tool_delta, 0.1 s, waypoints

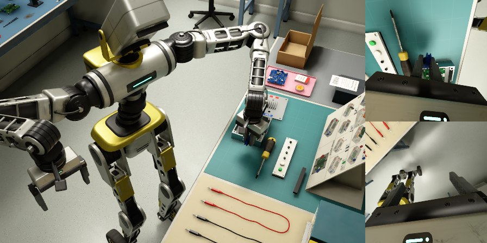R -318 806 553, 0 100 0, -76 0 -65, 110. L 230 1083 966, 0 100 0, -71 0 70, 16. Base. Camera 2005, -2 71 70, 100 2 0

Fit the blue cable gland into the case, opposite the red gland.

R500500500 L488514498500500551494 B500500500
